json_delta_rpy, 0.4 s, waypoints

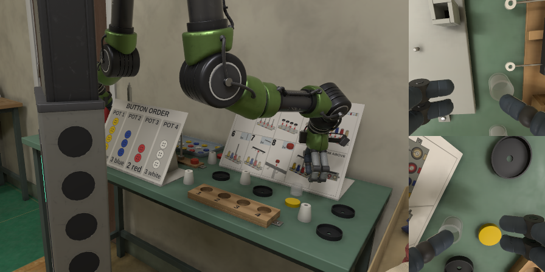R 491 -156 72, -2 -4 -100, -48 -87 5, 46, tips 0 -32 130, 12 31 131, -12 31 131. L 68 629 70, -4 -1 -100, 97 26 -5, 46, tips 0 32 129, 12 -31 131, -12 -31 131. Base. Camera -186 -779 429, 45 85 -27, 89 -46 3

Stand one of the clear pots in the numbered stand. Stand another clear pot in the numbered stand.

{"right": {"position": {"x": -3.2, "y": 47.8, "z": -1.4}, "rotation": {"roll": -0.1, "pitch": -0.3, "yaw": 4.0}, "grip": 0.36, "thumb": {"thumb_x": 0.0, "thumb_y": -0.1, "thumb_z": -0.1}, "index": {"index_x": 0.0, "index_y": 0.1, "index_z": -0.1}, "middle": {"middle_x": 0.0, "middle_y": 0.1, "middle_z": -0.1}}, "left": {"position": {"x": 37.4, "y": -2.2, "z": 0.6}, "rotation": {"roll": 0.4, "pitch": -0.2, "yaw": 5.5}, "thumb": {"thumb_x": 0.0, "thumb_y": 0.1, "thumb_z": -0.1}, "index": {"index_x": 0.0, "index_y": -0.4, "index_z": -0.5}, "middle": {"middle_x": 0.0, "middle_y": -0.4, "middle_z": -0.5}}}
